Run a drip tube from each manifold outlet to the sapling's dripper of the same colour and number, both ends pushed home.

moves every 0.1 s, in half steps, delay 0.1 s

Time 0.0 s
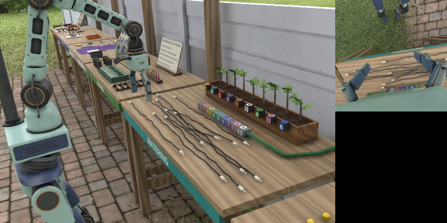C521 R462615600500600500452500588138e386507580

hold
B504501499
B514504496
B527508493
B540512489
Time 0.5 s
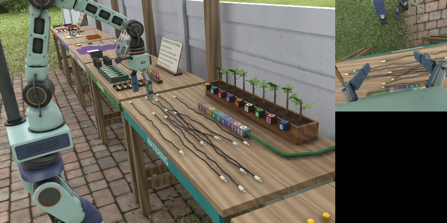C521 R465615602501600500452500588138e387506582

B550515486
B556516485
B559517484
B558516484
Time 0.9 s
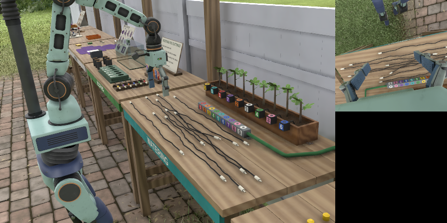C521 R483615614501600500456500590138e402506595

B552515486
B544513488
B533510491
B521506494
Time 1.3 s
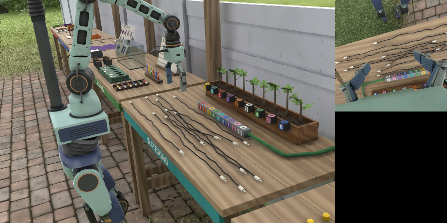C521 R499615624500600500459500591138e421507610

hold
hold
hold
hold
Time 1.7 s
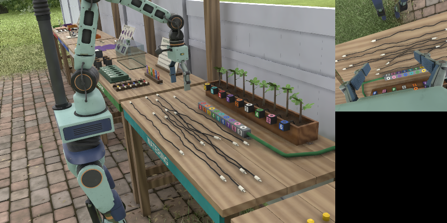C521 R503615626500600500460500592138e425507613

hold
hold
R500500500500498500460
R511500499496492501460
R523502499491486503460
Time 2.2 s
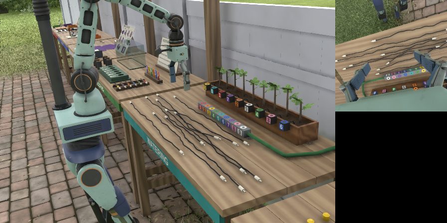C521 R503615626500600500460500592138e425507613

R535508501487476506460
R546514500483470507460
R552518502481468507460
R554524503483468507460
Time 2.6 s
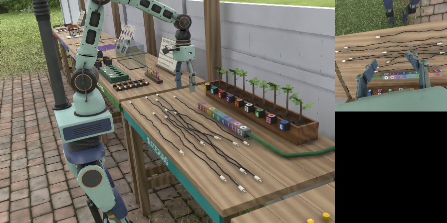C521 R511616626497599490445507583091e435510615

R554530503483466507460
R556534501481466507462
R558536502482468505500
R558540502482468505500
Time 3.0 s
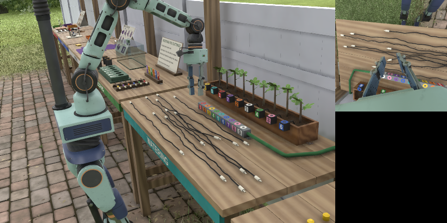C521 R521622626495597478428512568040e450517620

R558544502484466505500
R558546502483466507500
R556550501481468507500
R556552501482468505500
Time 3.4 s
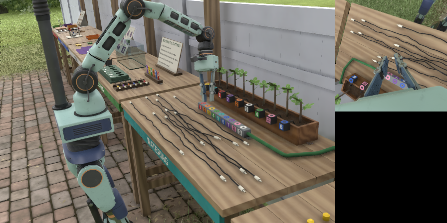C521 R535632627498593463411515543024e463528626

R554552501484466505500
R551552499484466505500
R549556497482466505500
R547554496482466505500
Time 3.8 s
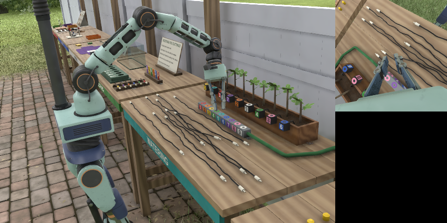C521 R547643627504587451403514518024e473541632

R544554493484466505500
R542552494484466505500
R536552493481466507500
R531550489481466507500
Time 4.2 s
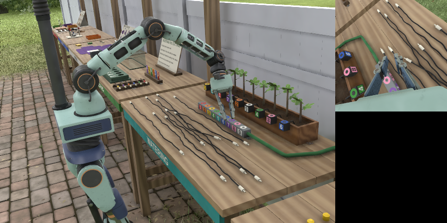C521 R557655626513580442401510492024e479553637

R525548487484466505500
R521542486486468506500
R515536486488476505500
R510528489493486502500
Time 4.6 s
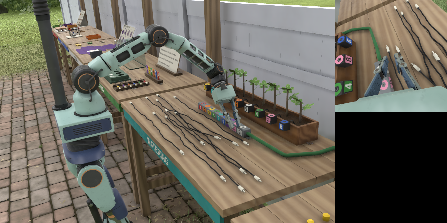C521 R563665623524573436406502466024e481561641

R504514493
R501504496
hold
hold
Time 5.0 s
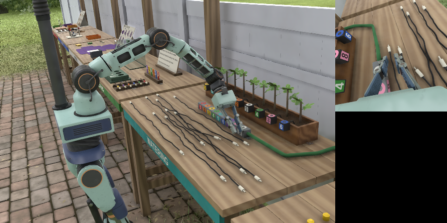C521 R564669621528571435408500461024e482563642

hold
R507502485500500500497
R516506469500498500500
R522514457
R524520451500498500500
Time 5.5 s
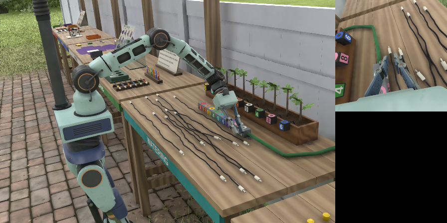C521 R566670618528571435408500460021e483564641

R520524458
R514526471
R509522486
R504520495
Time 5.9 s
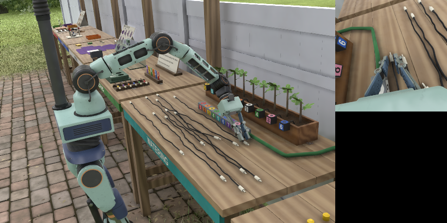C521 R570675609528571435409500460021e486568637

R501512498
hold
hold
R500504500500500500490
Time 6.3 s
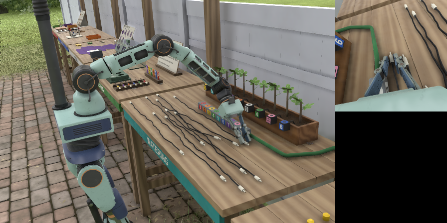C521 R570677609529571436409500459021e486570637

R500504500500500500490
R498504499500500500490
R498504499500498500488
hold
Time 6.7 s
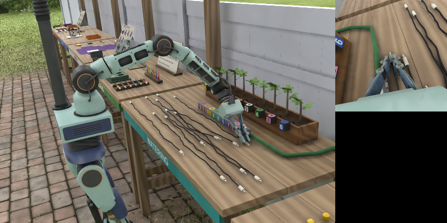C521 R571677609529571435409501459011e486570637

hold
hold
hold
R500490500506506500500
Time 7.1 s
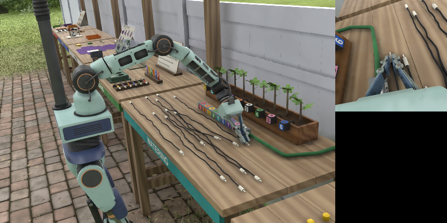C521 R571677609530570436409501458010e486569637

R501478503511510497500
R503464503519514493500
R500458506526520491500
R500452506529522488500
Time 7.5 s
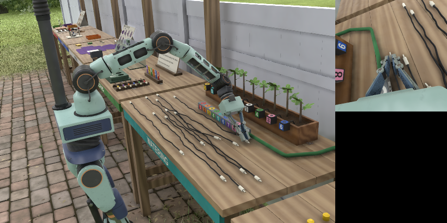C521 R571674609528574438407504463010e486565634

R500454506529522488500
R498454508526522490500
R498454508526522490500
R495456509528520490500
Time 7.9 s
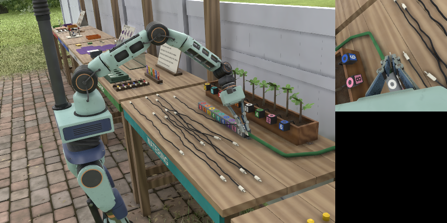C521 R571663611525584452403520483010e483554626

R493456508528520490500
R493458508528522490500e478458457
R493460510528522490500
R493462510528522490500
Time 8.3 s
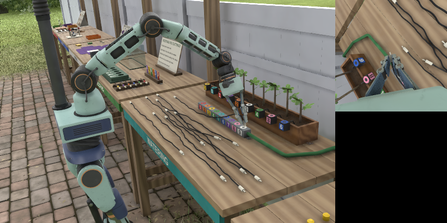C521 R569653613526591467404529504010e478544618

R490462511528522490500
R488468511528522490500
R488472511528520490500
R488474511528520490500
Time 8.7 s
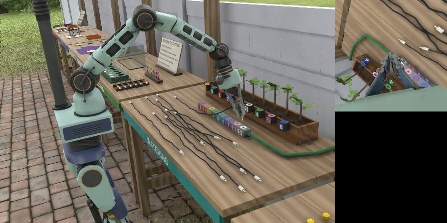C521 R567645615529594482409533526010e472536611

R488478511528522490500
R488484511526522490500
R488488511526520490500
R490492511529520488500
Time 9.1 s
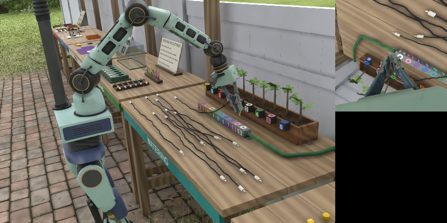C521 R565641617535594496418533547010e466530605

R490496511529522488500
R491502514528522490500
R491506514528520490500
R496512511528520490500
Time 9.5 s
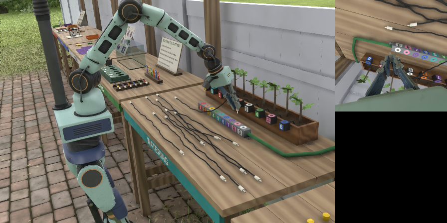C521 R563639619542590507428529564010e462526600

R498516512528522490500
R500522513528520490500
R503526511529520488500
R507534511529522488500
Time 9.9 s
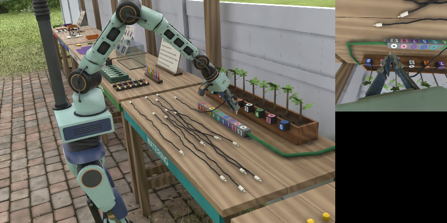C521 R562643623552583520443517580010e461527593

R511538512526520490500
R518548516524518491500
R526552517520514492500
R529550516512508495500
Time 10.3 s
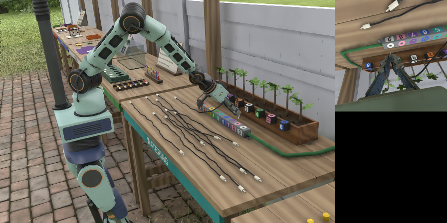C521 R564651625562574527457504590010e466535584

R524536512
R512518508
hold
hold
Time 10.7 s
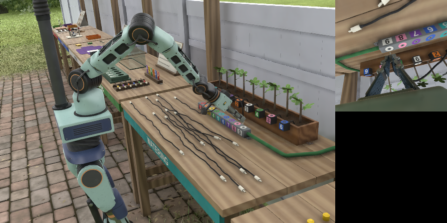C521 R569660628564571528460500592010e472543582

R498500499
hold
hold
hold
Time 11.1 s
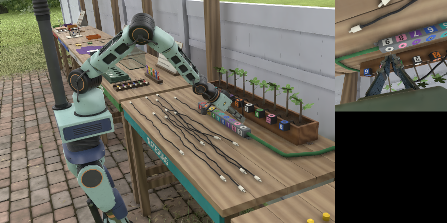C521 R569660628564571528460500592010e472543582

hold
hold
hold
hold
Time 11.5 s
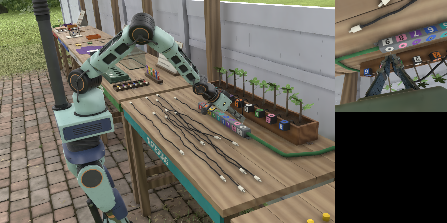C521 R569660628564571528460500592010e472543582

hold
hold
R502510501503500499500
R502518501504502499500
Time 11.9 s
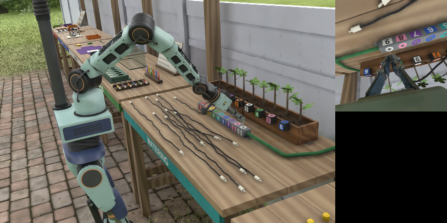C521 R569660628564571528460500592010e472543582

R503520499
R500516500
R498516499
R498518499499500502500
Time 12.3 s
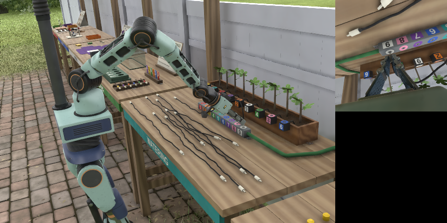C521 R569663628565571529461498592010e474547581

R496520499499500504500
R494526498500500506500
R492532499499500508500
R492534499499500510500
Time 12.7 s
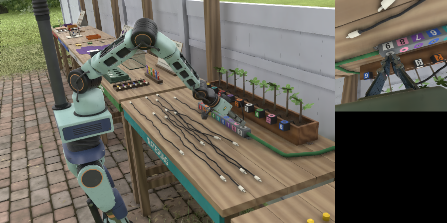C521 R570665628565570529461498592010e475549580

R490540499498500512500
R490546499498500514500
R487554500498500514500
R487558500497500516500
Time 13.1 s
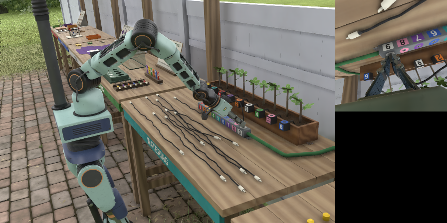C521 R570665628565570529461498592010e475549580

R487552500
R487544500
R494524500498498506500
R500504500500498500500
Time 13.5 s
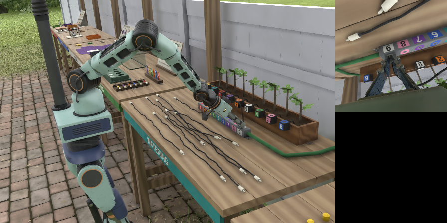C521 R569667628564571529461498592010e476550581

R500498500501500498500
hold
hold
hold
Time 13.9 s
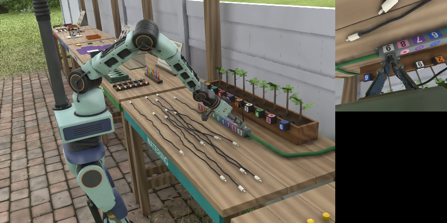C521 R569667628565570529461498592010e475549580

hold
R502498501500500500514
hold
R500498500
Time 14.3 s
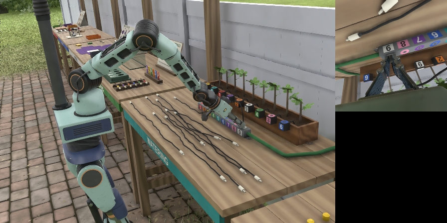C521 R570667628565571529461498592012e475549580

hold
R493492496
R480478491
R462462488501500503500
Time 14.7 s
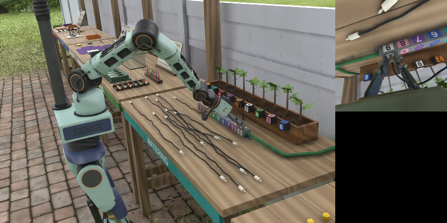C521 R569666628565571529461498592024e475548580

R449450488503502505500
R445448495505508512500
R448454506508516521500
R452460520510520528500
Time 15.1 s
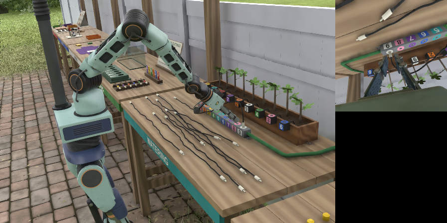C521 R559656625563573528464495593024e466537579

R453466529511522531500
R454468540511522531500
R452472550512522529500
R453474561512522529500
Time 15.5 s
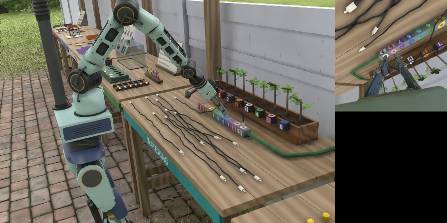C521 R550649630552581526479483596024e458525593

R454478565511522531500
R455482576511522531500
R455488582510522528500
R455490588510520528500
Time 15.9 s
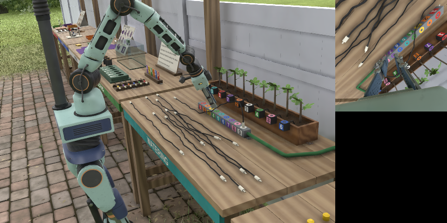C521 R539643645536590526503471596024e453519608

R457492595510520528500
R457496600512520529500
R459502600510520528500
R461504601510520526500
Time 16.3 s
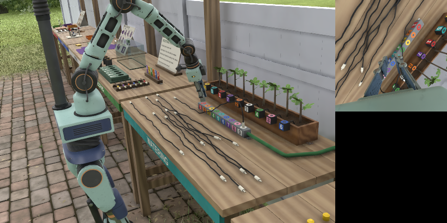C521 R529641666521593529524466591024e452519621

R464504604511520525500
R465506602511518525500
R466510605511518525500
R469514603511518525500
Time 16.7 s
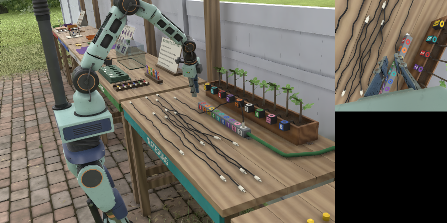C521 R521642688507594534543467584024e455523631

R469514603511518525500
R469516602511518525500
R472518600509518524500
R472522600511520525500
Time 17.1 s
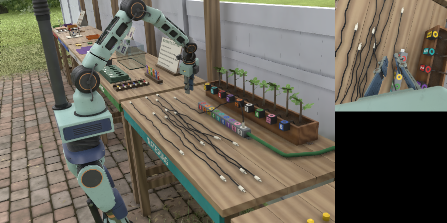C521 R514645711494591541560471574024e460530640

R471526602511520525500
R473530603513520525500
R476532601513520525500
R476536595512522527500
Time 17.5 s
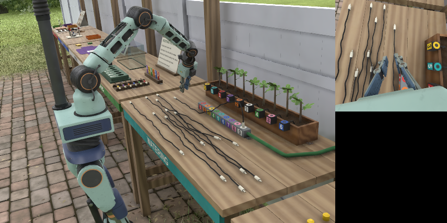C521 R508651733484586548575479562024e465541650

R478540588512522527500
R479546577512522527500
R483548566514522528500
R488546551512520523500
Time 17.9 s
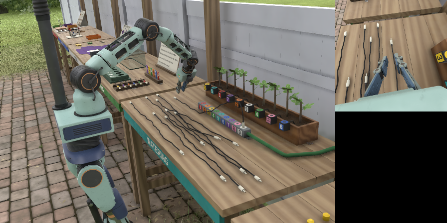C521 R502660752475577558587492548024e471557658

R493542535506512513500
R495528522
R498512508502502501500
hold
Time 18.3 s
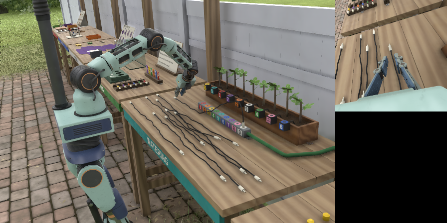C521 R500668761472571564592500540024e474567661

hold
hold
hold
R493504515500498500497
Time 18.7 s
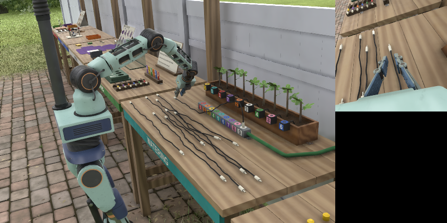C521 R500669761472571565592500539024e474568661

R485510533
R480518548500498500500
R478522554500498500500
R481526546500498500500
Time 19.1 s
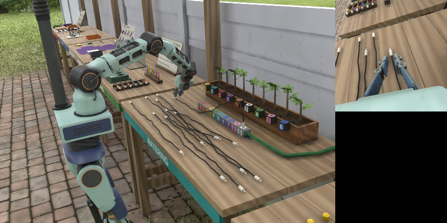C521 R497671769471571564591500541021e472572665

R486526531
R493524517
R498520506
R501512503
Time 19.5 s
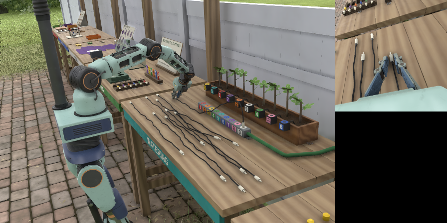C521 R494676775470571564591501542021e470580670

hold
hold
R498504499500500500479
hold
hold
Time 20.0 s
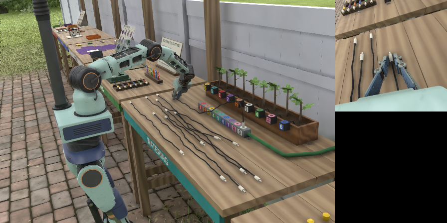C521 R494677775471571564591500541021e470581670

hold
hold
hold
hold
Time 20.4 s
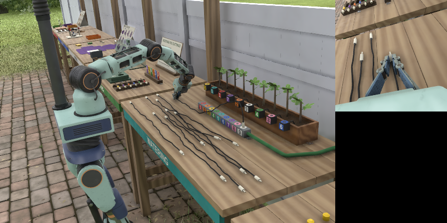C521 R494677775471571565591500541011e470581670

hold
R504490493497496495500
R508476488495490488500
R515458480492484480500
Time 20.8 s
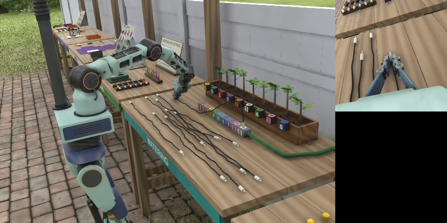C521 R494677774471571564591499542010e470580670

R518452470489480475500
R524448464488480471500
R527446454488478471500
R530444445488478471500
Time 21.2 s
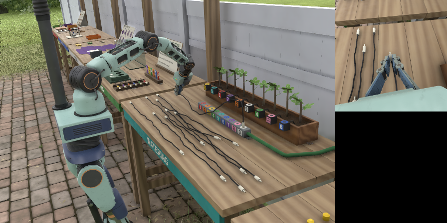C521 R498668770475579557584488553010e466568670

R535444438488478471500
R538446433488478473500
R541446425486478472500
R545446420486478472500
